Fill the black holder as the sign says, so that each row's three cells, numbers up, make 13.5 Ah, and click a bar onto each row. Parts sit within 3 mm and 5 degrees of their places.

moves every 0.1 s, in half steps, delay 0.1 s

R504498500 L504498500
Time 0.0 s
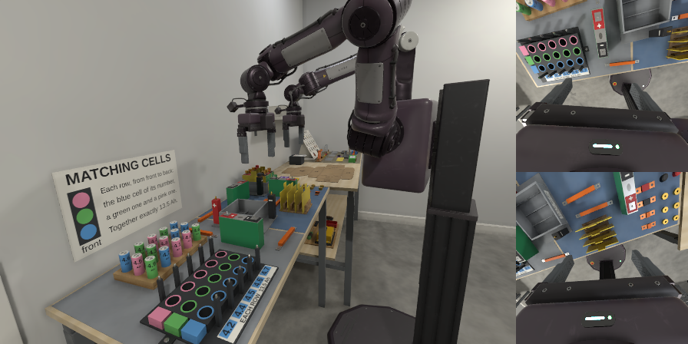C513 R540530508500600500564500577110e624445506 L501529417500600500563500577110e557456365

R512502507500504500500
R527508520500510500500
R546516537500518500500
R563522552500526500500e539498542
R574526559500530502500e546504563
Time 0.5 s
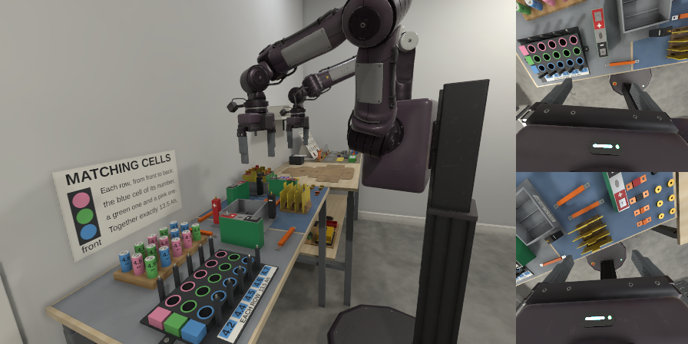C513 R545532512501600500569500572110e628444509 L501529417500600500563500577110e557456365

R578528563500532500500e549514577
R578528563500532500500e547522581
R576528561500532500500e549532583
R576528561500532500500e551540581
R578528563500532498500e553548579
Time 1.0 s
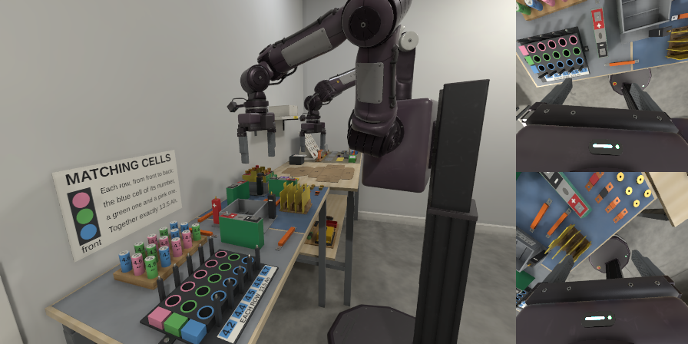C513 R567541531499600499589501545110e643449530 L501529418500600500563500577110e557456365

R578526563502532498500e557556575
R578528563502532500500e559566570
R578528563500532500500e564564556
R578528563500532498500
R576528561502532498500
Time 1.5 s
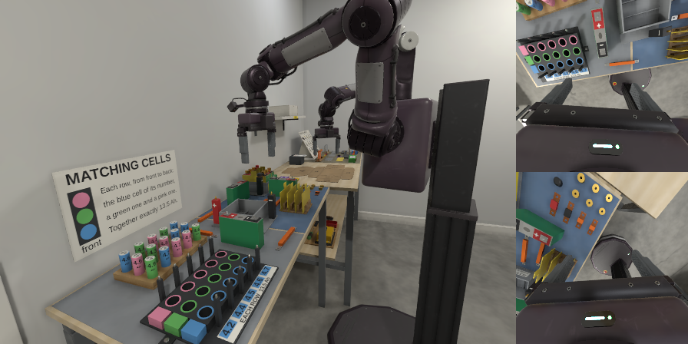C513 R588549548499600499599501517110e661465549 L501529418500600500563500577110e557456365

R574526559502530500500e562558522
R561522550500526500500e551560521
R544516537500520500500
R525508522502512498500
L500500498
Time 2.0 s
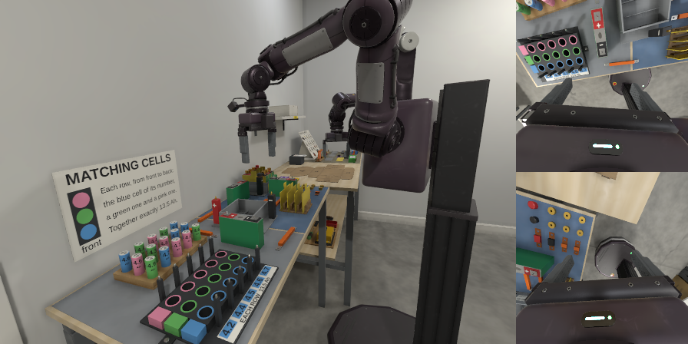C513 R604555561499600499600501493110e677479554 L501529418500600500563500577110e557456365

hold
R500498498
hold
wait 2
R502492498e500492500 L502492498e498492502
R502482498e500482500 L502482498e498482502
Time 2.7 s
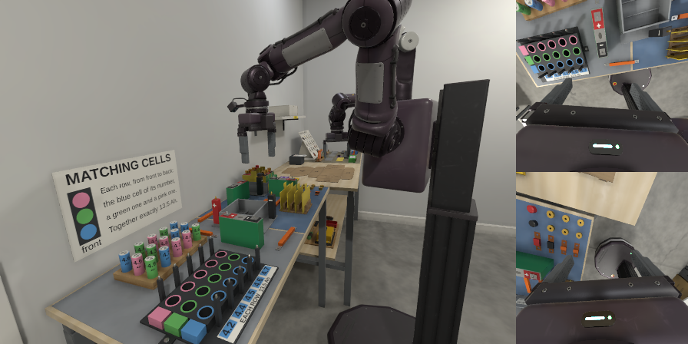C513 R605555562500600500600500492110e677480554 L501529418500600500563500577110e557456365

R502472500e498470500 L502472498e496472502
R502464500e498462500 L502464498e496464502
R502454498e498456498 L502454498e498458504
R502448498e498456498 L502448498e500454506
R502450500e498456500 L502452500e500454506
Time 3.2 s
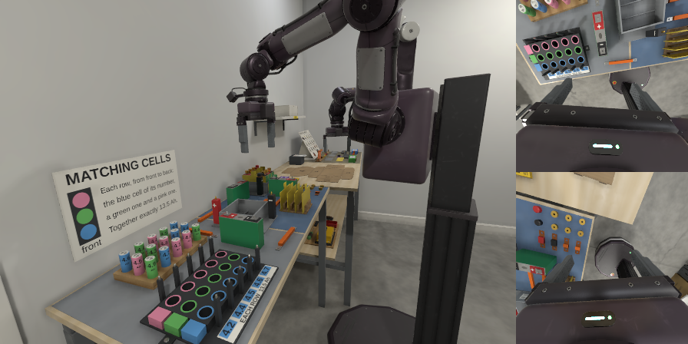C513 R605547562500600500600500492110e677471554 L501520418500600500563500577110e557448365

R500458500e498458500 L502458500e498456504
R500460498e498458500 L502460498e496460502
R502462498e498460500 L500462498e496462500
R502460498e500460500 L502460498e496460502
R502458498e500458500 L502458498e498458504
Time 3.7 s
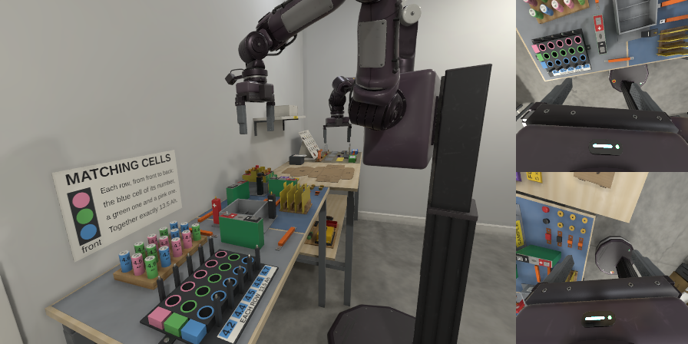C513 R604535562500600500600500492110e677460554 L501508418500600500563500577110e557437366

R502458498e498458500 L502458498e498458502
R502460500e498458500 L502460498e496460502
R502462500e498460500 L502462500e496460502
R502460498e498460500 L502462500e496460502
R502460498e498460500 L502460498e498460502
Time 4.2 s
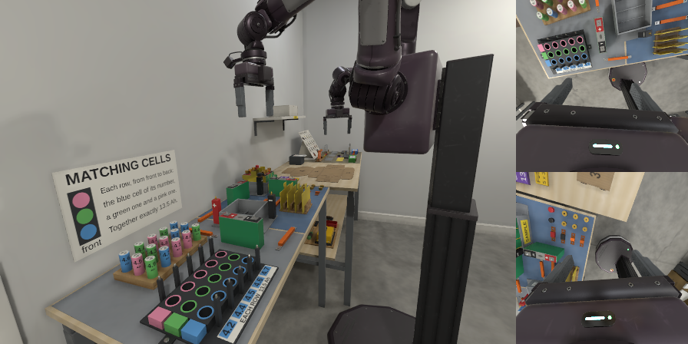C513 R605524562500600500600500492110e677449554 L501497418500600500563500577110e557426366

R502460498e498460500 L502460498e498460502
R502462498e498460500 L502460498e496460502
R502460498e498460500 L502460498e496460500
R502460498e498460500 L502460498e496460502
R502460500e498460500 L502460498e498460502
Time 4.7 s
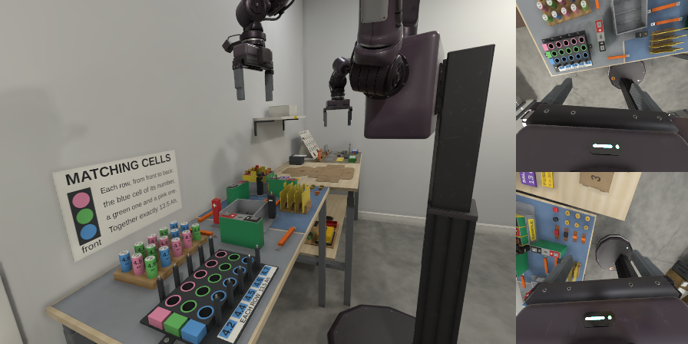C513 R605513562500600500600500492110e677438554 L501486418500600500563500577110e557415366

R502462500e498460500 L504462498e496460502
R502468498e498462502 L504470498e494462498
R502480498e498470502 L502480498e492472497
R502490498e498484502 L500490498e494486500
hold
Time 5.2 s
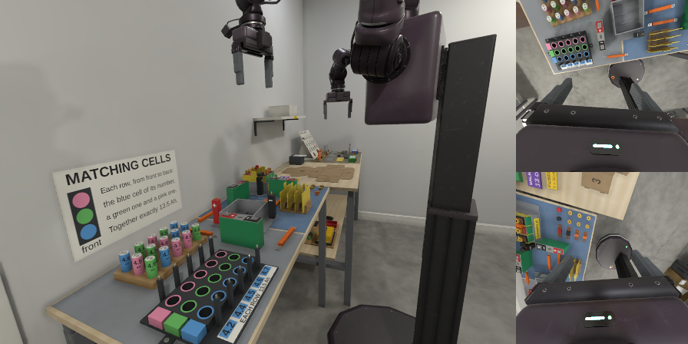C513 R604504562500600500600500492110e677428554 L501477418500600500563500577110e557405365

hold
hold
hold
B500502500
B502510502
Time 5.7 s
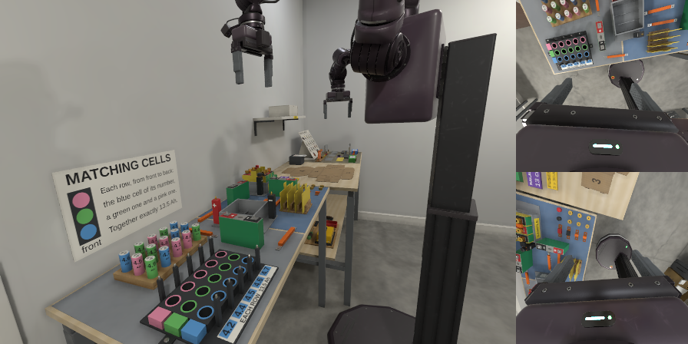C513 R604504562500600500600500492110e677428554 L501477418500600500563500577110e557405365

B505522504
B507534506
B509544507
L491504488 B511551509
B512554509
